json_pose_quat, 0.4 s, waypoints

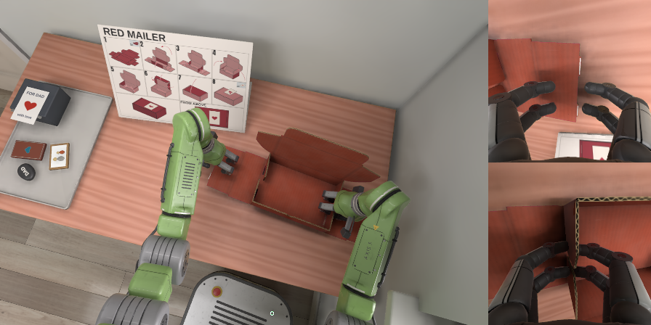R 537 -130 24, 1 25 -97, 2 97 25, 0, tips 20 -7 139, 18 9 131, -18 9 130, -18 -7 129. L 547 235 32, 0 -21 -98, 3 98 -21, 39, tips 18 28 131, 18 -27 131, -18 -28 131, -18 27 131. Base. Camera 304 70 981, 28 9 -96, 34 -94 1
{"right": {"position": [0.537, -0.130, 0.024], "rotation": [0.006, 0.009, 0.992, 0.128], "gripper": 0.000, "thumb": [0.020, -0.007, 0.139], "index": [0.018, 0.009, 0.131], "middle": [-0.018, 0.009, 0.130], "ring": [-0.018, -0.007, 0.129]}, "left": {"position": [0.547, 0.235, 0.032], "rotation": [0.000, -0.015, -0.994, 0.104], "gripper": 0.039, "thumb": [0.018, 0.028, 0.131], "index": [0.018, -0.027, 0.131], "middle": [-0.018, -0.028, 0.131], "ring": [-0.018, 0.027, 0.131]}, "base": [0.000, 0.000, 0.000]}

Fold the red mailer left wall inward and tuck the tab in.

{"right": {"position": [0.537, -0.130, 0.020], "rotation": [0.004, 0.009, 0.991, 0.130], "thumb": [0.020, 0.002, 0.134], "index": [0.018, 0.000, 0.126], "middle": [-0.018, -0.001, 0.125], "ring": [-0.018, 0.001, 0.125]}, "left": {"position": [0.543, 0.227, 0.020], "rotation": [0.000, -0.007, -0.990, 0.138], "gripper": 0.043, "thumb": [0.018, 0.030, 0.131], "index": [0.018, -0.029, 0.131], "middle": [-0.018, -0.030, 0.131], "ring": [-0.018, 0.029, 0.131]}}
